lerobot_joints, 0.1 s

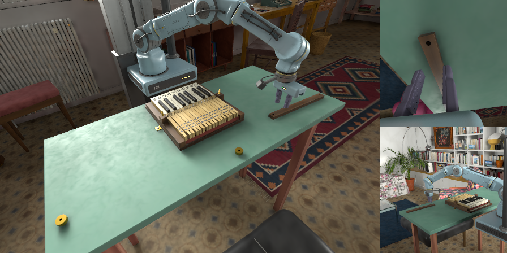R joints -21 64 0 52 -21 76 -86, 703 244 56, -1 0 -100, -100 9 1, 31. Torso joints 520. Base. Camera 1089 -361 479, -68 37 -63, 53 85 -8
{"j1.pos": -20.9, "j2.pos": 63.9, "j3.pos": -0.3, "j4.pos": 52.1, "j5.pos": -21.1, "j6.pos": 76.1, "j7.pos": -85.5, "grip.pos": 44, "t1.pos": 520.2, "forward.pos": 0.0, "left.pos": 0.0, "turn_left.pos": 0.0}

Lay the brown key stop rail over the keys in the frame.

{"j1.pos": -21.3, "j2.pos": 65.7, "j3.pos": -0.3, "j4.pos": 50.2, "j5.pos": -21.1, "j6.pos": 76.1, "j7.pos": -85.1, "grip.pos": 44, "t1.pos": 520.1, "forward.pos": 0.0, "left.pos": -0.1, "turn_left.pos": 0.0}
